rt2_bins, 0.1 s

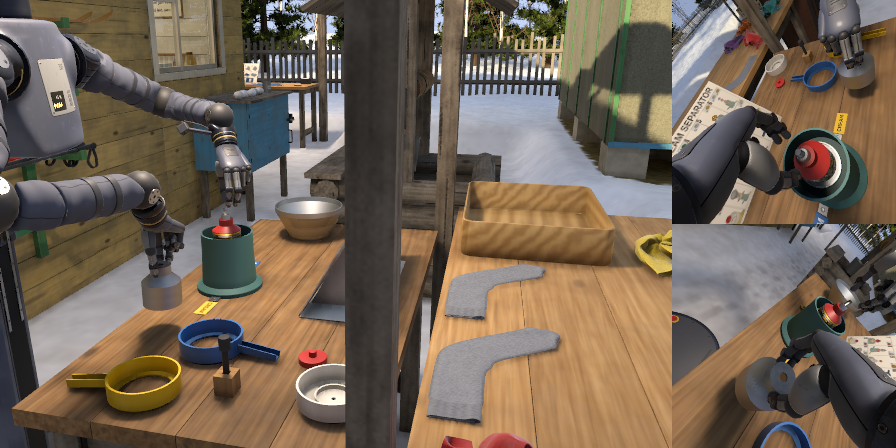R 325 -101 152, -1 0 -100, 8 100 0, 39, tips 15 19 124, 24 73 125, 6 73 125, -10 42 57, -22 42 51. L 442 150 235, -4 -3 -100, -45 90 -1, 45, tips 15 -17 125, 24 -76 125, 6 -77 125, -10 -40 66, -22 -39 60. Base. Camera 669 -1314 614, 3 96 -29, 100 -3 -1

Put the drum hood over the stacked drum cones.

0 133 140 140 128 128 126 192 128 128 128 128 128 128 128 128 128 128 128 128 128 128 128 138 138 123 128 128 125 137 128 128 128 128 128 128 128 128 128 128 128 128 128 128 128 128 128 128
